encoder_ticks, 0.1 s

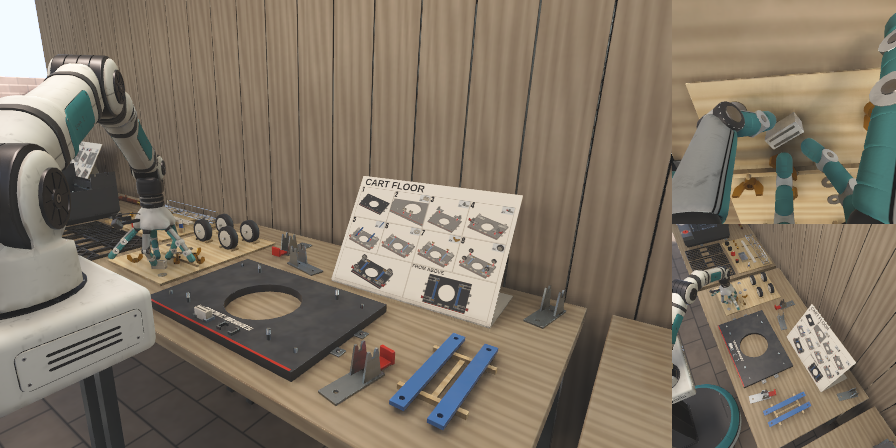R joints -48 63 61 0 56 16, 519 516 40, 0 0 -100, 85 53 0, 38, tips 0 -27 146, 113 -37 129, 15 22 146, -16 22 146, -113 -36 129. Torso joints 693. Base. Camera -67 -550 464, 77 58 -28, 61 -80 1
1499,2766,2740,2049,2684,2232,38,0,-27,146,113,-37,129,15,22,146,-16,22,146,-113,-36,129,693,0,0,2048

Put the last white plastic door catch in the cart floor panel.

1499,2778,2737,2049,2674,2231,38,0,-27,146,112,-37,130,15,21,146,-15,21,147,-112,-37,130,693,0,0,2048
